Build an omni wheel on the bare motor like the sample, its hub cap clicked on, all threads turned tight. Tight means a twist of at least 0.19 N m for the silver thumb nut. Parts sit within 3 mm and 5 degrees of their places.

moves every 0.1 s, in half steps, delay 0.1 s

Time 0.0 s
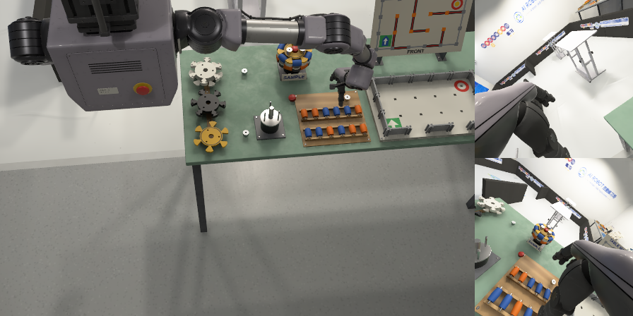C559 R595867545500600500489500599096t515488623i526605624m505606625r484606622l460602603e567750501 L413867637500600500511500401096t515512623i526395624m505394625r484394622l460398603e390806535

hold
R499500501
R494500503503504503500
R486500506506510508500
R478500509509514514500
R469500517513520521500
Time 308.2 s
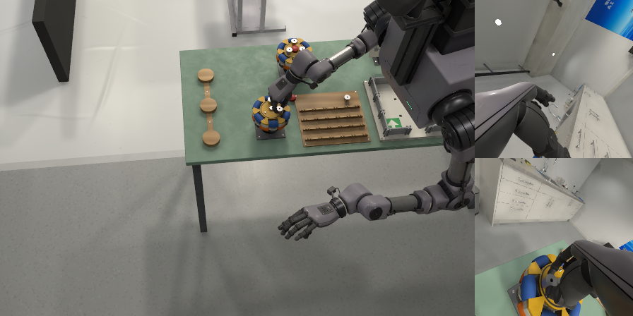C559 R545899548500600500412500452007t513532624i522562625m505545563r488543556l472540551e638840595 L549863403442565451569571512096t515512623i526395624m505394625r484394622l460398603e675857436

R499498503500542500500
R501498502503544501500
R501498502503542501500t510532485i498468483l500501500
R501498502502542499500
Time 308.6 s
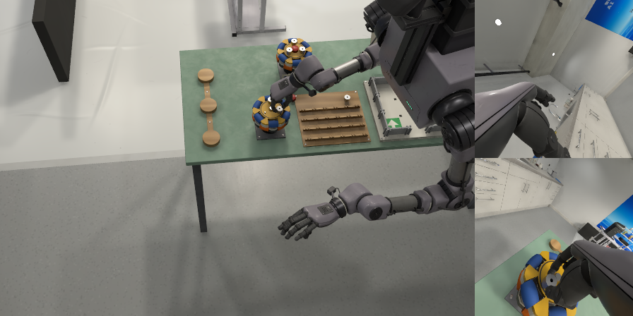C559 R545899548500600500402500481007t513532624i522562625m505545563r488543556l472540551e645845581 L549863403442565451569571512096t515512623i526395624m505394625r484394622l460398603e675857436

R500498504500542500500
R501498502500542500500
R501498502503544501500
R501498502502544499500
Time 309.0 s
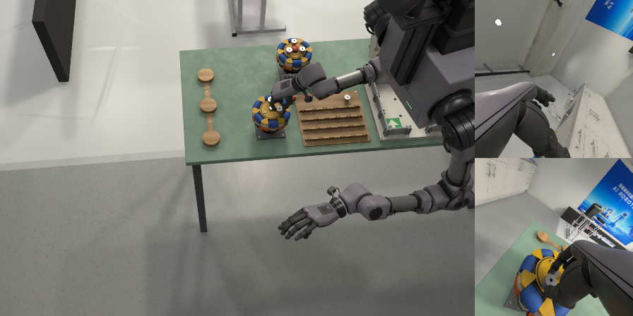C559 R545899548500600499401500511007t515531624i522562625m505545563r488543556l472540551e648849568 L549863403442565451569571512096t515512623i526395624m505394625r484394622l460398603e675857436

R503498501500542500500
R501498502500542500500
R501498502502542499500
R501498502502540499500
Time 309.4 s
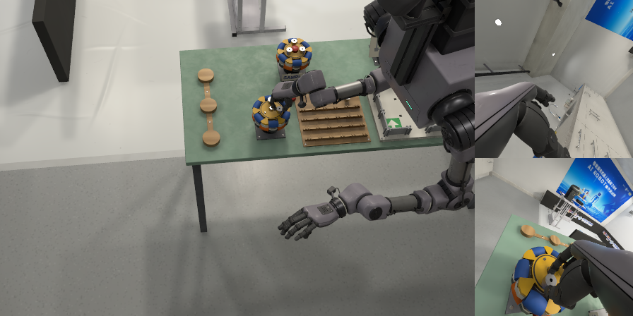C559 R545899548500600500409500541007t515531624i522562625m505545563r488543556l472540551e648852555 L549863403442565451569571512096t515512623i526395624m505394625r484394622l460398603e675857436

R501498502500526500500
hold
R501498502
R501498502502500499500
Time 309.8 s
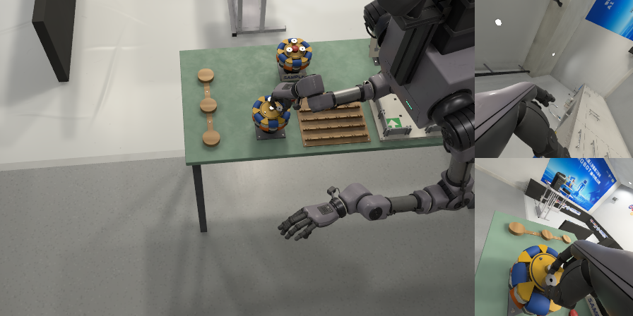C559 R545899548500600499416500555007t514531624i522562625m505545563r488543556l472540551e647853549 L549863403442565451569571512096t515512623i526395624m505394625r484394622l460398603e675857436

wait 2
Rt506525491i498475489
Rt502509498i499491497
Rt500499500i500501500
hold
Ri500501500
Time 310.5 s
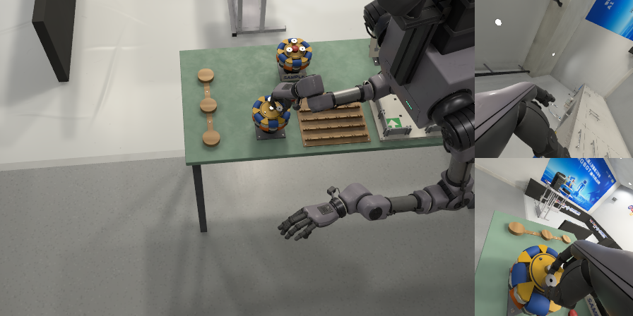C559 R545899548500600500416500555009t514530624i522563625m505545563r488543556l472540551e647853549 L548863403442565451569571512096t515512623i526395624m505394625r484394622l460398603e675857436

Rt500500499
Rt500498500i500502500
Rt500496500i500503500
Ri500503500
Rm500499503r500499503l500499502
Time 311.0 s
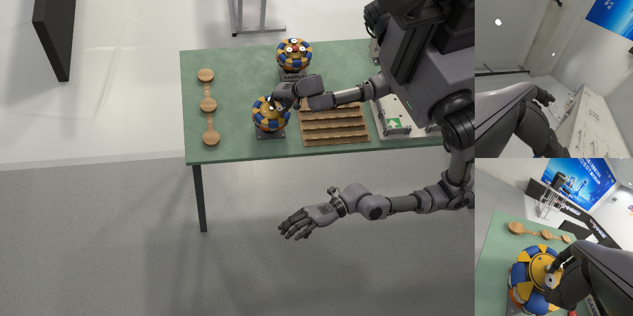C559 R545899548500600500416500555014t514527624i522566625m505545563r488543556l472540551e647853549 L549863403442565451569571512096t515512623i526395624m505394625r484394622l460398603e675857436

Rt501499500i500501500m500500506r500498506l501498505
Rm500500506r500497507l501497506
R500500500500496500500m500500506r500499506l500498506
R500500500500472500500m500499505r500500504
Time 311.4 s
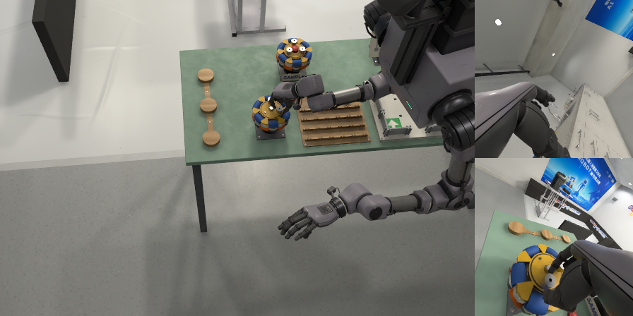C559 R545899548500600500416500554016t515525624i522568625m505544569r489540562l473538556e647853549 L549863403442565451569571512096t515512623i526395624m505394625r484394622l460398603e675857436

R498500501500444500500m500499505r500500503
R498500504500430500500l500500501
R497500502498428501500r500500501
R497500499498426501500
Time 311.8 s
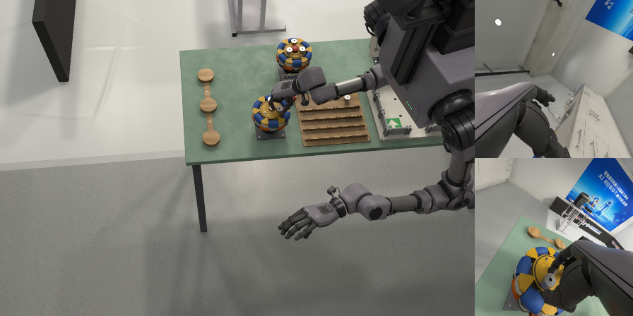C559 R545899549500600501402500519015t515525624i522568625m505543574r489540566l473537559e648851560 L549863403442565451569571512096t515512623i526395624m505394625r484394622l460398603e675857436

R499498498498426501500
R497498499498426501500
R497498499497426499500
R497500499499426498500
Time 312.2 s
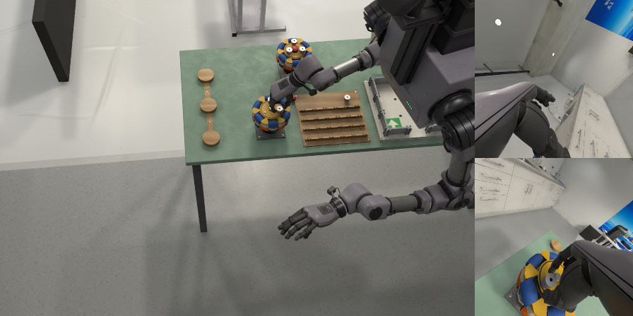C559 R545899548499600501405500467016t515525624i522568625m505543574r489540566l473537559e644845582 L549863403442565451569571512096t515512623i526395624m505394625r484394622l460398603e675857436

R497500499500426500500
R499500498498428501500
R501498497497432499500
R513498490499456498500
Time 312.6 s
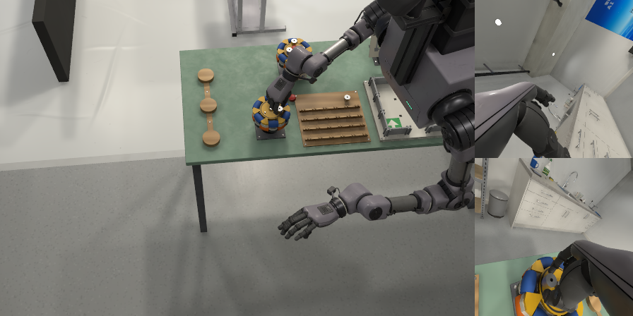C559 R545899548499600501434500425016t515525624i522568625m505543574r489540566l473537559e631835603 L549863403442565451569571512096t515512623i526395624m505394625r484394622l460398603e675857436

R526498484
R534500503
R526500527
R497498525
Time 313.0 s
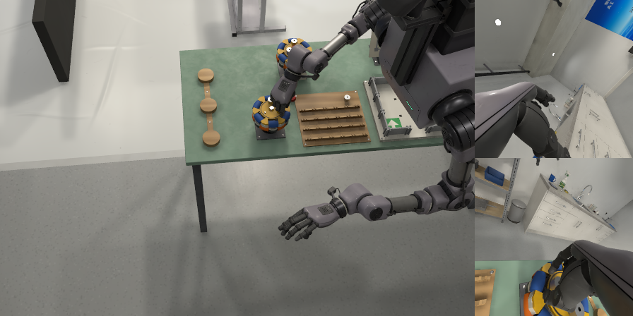C559 R550899548500600500445500417016t515525624i522568625m505543574r489540566l473537559e629831608 L549863403442565451569571512096t515512623i526395624m505394625r484394622l460398603e675857436

R474500507
R462500502
R457496517
R464496536i500504501
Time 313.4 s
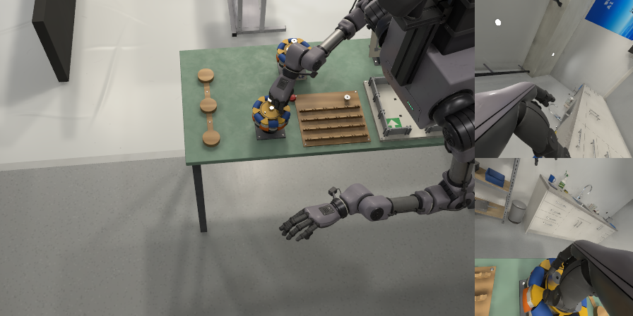C559 R547899549501600499445500416015t515525624i522567625m505543574r489540566l473537559e625827612 L550863402442565451569571512096t515512623i526395624m505394625r484394622l460398603e675857436

R470498539
R478504495500502500500i499493499
R471506445i499493499
R487500445i500497500
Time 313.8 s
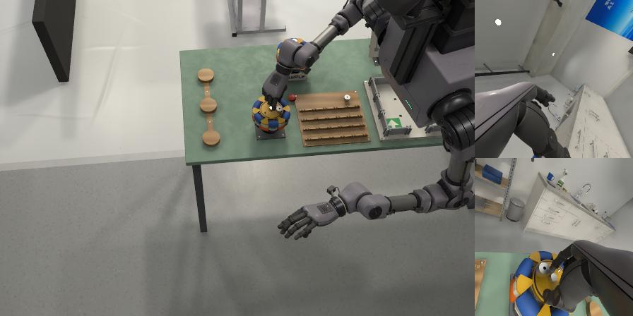C559 R541899552500600500444500417016t515525624i522568626m505543574r489540566l473537559e620826614 L549864404442565451569571513096t515512623i526395624m505394625r484394622l460398603e675857436

R515498479i500499500
R536500497i500501500
R536502485t503502501
R520500467
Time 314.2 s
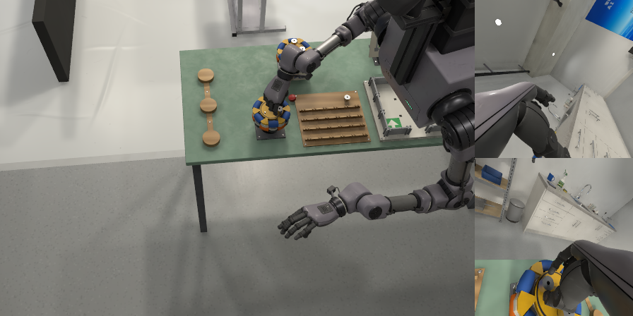C559 R544899546500600500444500417017t513523624i522567626m505543574r489540566l473537559e624834605 L549863404442565451569571513096t515512623i526395624m505394625r484394622l460398603e675857436

R508498471500502500500t503505500
R520498514t501506499
R532498556t500507499
R514500554t499502499
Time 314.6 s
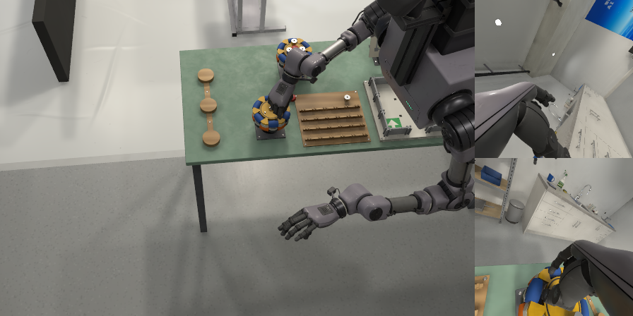C559 R548899545500600500444500417015t516526625i522567625m505543574r489540566l473537559e629836602 L549863402442565451569571512096t515512623i526395624m505394625r484394622l460398603e675857436

R483500518t499499500
R463500501
R459498518
R477500535
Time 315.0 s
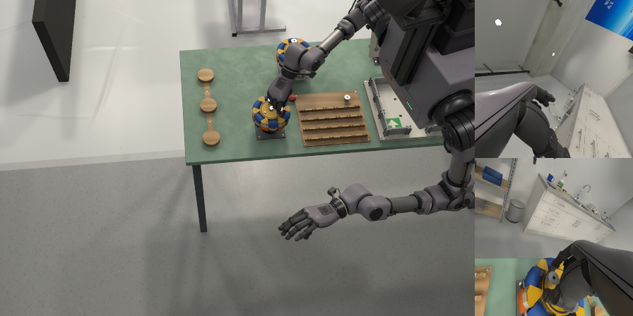C559 R545899550500600500444499417016t515526624i523571626m505543574r489540566l473537559e625828611 L549863403442565451569571512096t515512623i526395624m505394625r484394622l460398603e675857436

R491502531500502500500i500493499
R482504490
R469504449i499490499
R486500446i500497499
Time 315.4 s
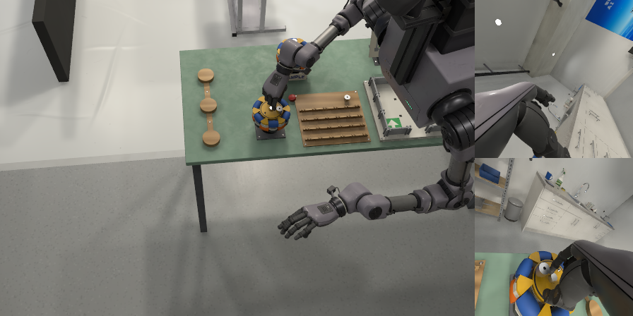C559 R541899552500600499443500418015t515526624i522567625m505543574r489540566l473537559e620825614 L549863404442565451569571513096t515512623i526395624m505394625r484394622l460398603e675857436

R517498478i500501500
R536500497
R537502484
R521500466500502500500t502502500
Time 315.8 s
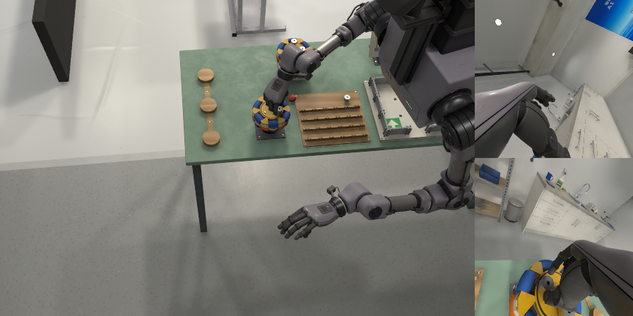C559 R544899546500600500443500418017t513523625i522567625m505543574r489540566l473537559e625834605 L549863404442565451569571513096t515512623i526395624m505394625r484394622l460398603e675857436

R508498471t503504499i500501500
R520498514t502505499
R532498556t501506499
R516500553t500502500
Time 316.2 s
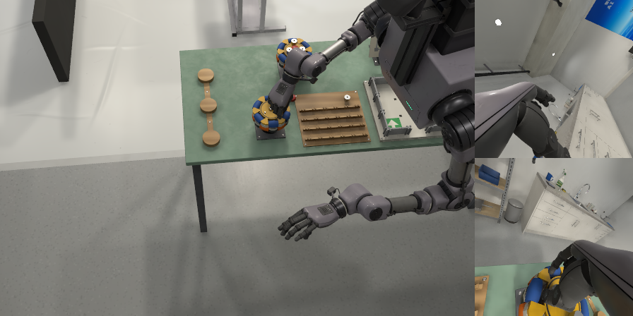C559 R548899545500600500443500418015t516526624i522568625m505543574r489540566l473537559e630836602 L548863402442565451569571512096t515512623i526395624m505394625r484394622l460398603e675857436

R482500516t499500500
R463500501t499498500
R459498518
R477500535i499497500
